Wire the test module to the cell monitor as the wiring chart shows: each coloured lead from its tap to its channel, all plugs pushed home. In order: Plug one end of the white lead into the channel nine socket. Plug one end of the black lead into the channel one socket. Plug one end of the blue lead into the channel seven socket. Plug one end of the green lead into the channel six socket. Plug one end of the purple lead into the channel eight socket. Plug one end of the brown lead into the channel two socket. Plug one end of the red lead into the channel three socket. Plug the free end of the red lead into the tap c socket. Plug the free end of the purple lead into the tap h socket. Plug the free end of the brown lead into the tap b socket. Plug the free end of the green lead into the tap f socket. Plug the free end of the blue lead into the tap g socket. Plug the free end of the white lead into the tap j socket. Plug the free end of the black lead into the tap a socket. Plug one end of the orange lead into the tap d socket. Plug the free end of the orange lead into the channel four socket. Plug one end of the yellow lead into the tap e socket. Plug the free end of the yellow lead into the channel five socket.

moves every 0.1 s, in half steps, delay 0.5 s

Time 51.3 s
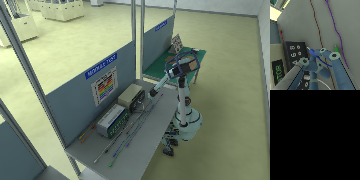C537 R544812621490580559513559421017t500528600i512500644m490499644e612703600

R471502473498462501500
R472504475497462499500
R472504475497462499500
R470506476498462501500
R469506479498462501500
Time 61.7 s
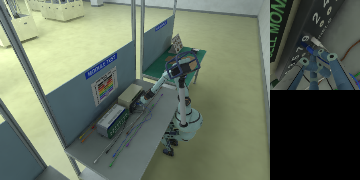C537 R513821604453584527573554458013t500528602i508498645m493498645e602707599

Rt500500501i504504501m496504502
Ri500504501m499504501
Rt500500502i497504502m503503501
Rm502502500
Rm502502501
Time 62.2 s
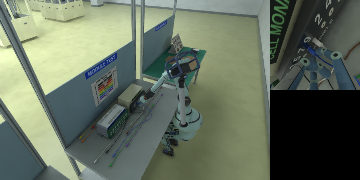C537 R512820605453584527573554459023t500528600i516502645m486502645e601707599

Ri499501500
hold
hold
R507480501498502501500
R516462502500508500500
R525472502500520500500
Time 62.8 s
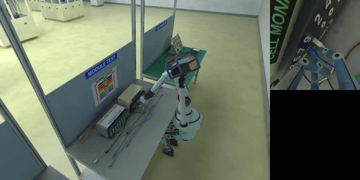C537 R512820605453584527573555459026t500528603i516508647m485508647e602707599

R528492503501532502500
R528502503503536501500
R528504503503538501500
R529506502502540499500
R529508502502538499500
R528508503501538502500
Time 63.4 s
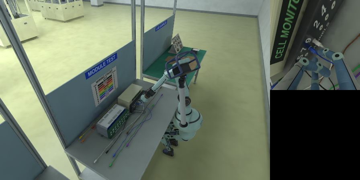C537 R515815605454584530569555453026t500528603i515509646m485509647e606705600

R528506503501538502500
R530506504502538499500
R528506503502538499500
R528506503502540499500
R528508505502540499500
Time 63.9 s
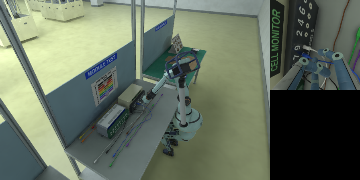C537 R524816607467583545548556433026t500528603i515509646m485509647e604706598

R528508505503538501500
R530506504503538501500
R529506502502538499500
R528506505502538499500
R527506506502538499500
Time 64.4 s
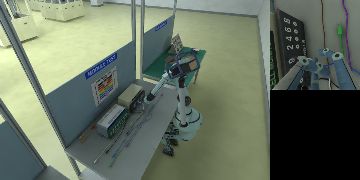C537 R532818608485582555521557421026t500528603i515509646m485509647e600707596

R528506505502538499500
R528508505502538499500
R528508505502538499500
R530514504501536497500
R528520503501530497500
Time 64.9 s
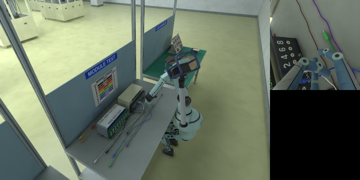C537 R540820609505581558492558419026t500528603i515509646m485509647e595709595

R519530503500518500500
R510536502
R504524500
hold
R500500500500500500500
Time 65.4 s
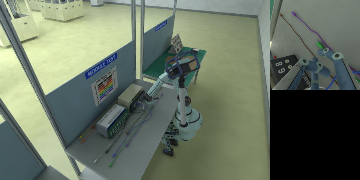C537 R549822610525580554465560428026t500528603i515509646m485509647e591711595

hold
hold
hold
R503504501499496498500
R504508505499494498500
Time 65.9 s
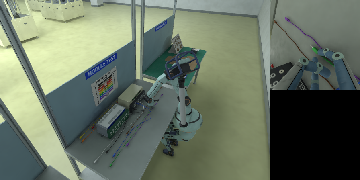C537 R552828611530580552459560431026t500528603i515509646m485509647e588713595

R507512512
R509516516
R507514510
R503510503
hold
hold
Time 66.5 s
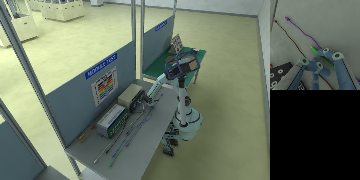C537 R552829611529580552461560430026t500528603i515509646m485509647e587714595

hold
hold
hold
Ri485492493m515491492
Ri483491490m517490490
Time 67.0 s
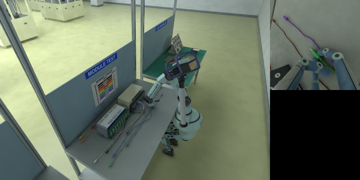C537 R553832613529580552462560430025t500528603i515508646m485509647e586714596

Ri483491490m517491490
Ri482495489m518495489
Ri482498490m518497490
Rt500500498
hold
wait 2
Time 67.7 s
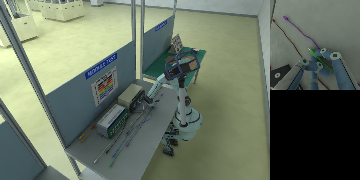C537 R553832613529580552462560430018t500528603i511501643m488502644e586714596

hold
R496476502
R493454503500498500500
R495452504500486500500
R499460503500474500500
R501468502500466500500
R501472502500464500500
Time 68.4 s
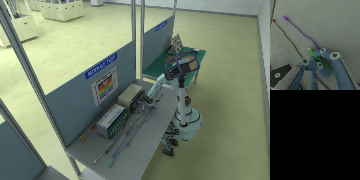C537 R553832613529580553462560430018t500528601i511500643m489501644e586714596

R500474504500464500500
R498476505500464500500
R499476507499462498500
R497478508499464498500
R496480511498464501500
